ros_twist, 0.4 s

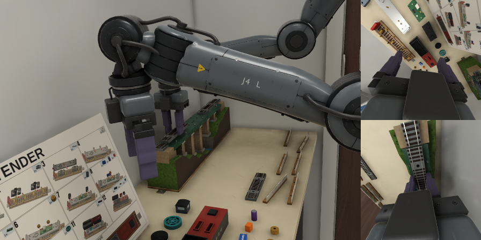R 586 -196 148, 0 0 -100, 99 -13 0, 29. L 489 262 265, 0 0 -100, 57 -82 0, 94. Base. Camera 237 781 516, 30 -90 -31, -95 -29 -9

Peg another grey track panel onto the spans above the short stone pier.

right_twist: {linear: {x: 0.001, y: 0.001, z: -0.023}, angular: {x: 0.00, y: 0.00, z: 0.00}}
right_gripper: {position: 0.018}
left_twist: {linear: {x: 0.000, y: 0.000, z: 0.000}, angular: {x: 0.00, y: 0.00, z: 0.00}}
left_gripper: {position: 0.094}
cmd_vel: {linear: {x: 0.000, y: 0.000}, angular: {z: 0.000}}
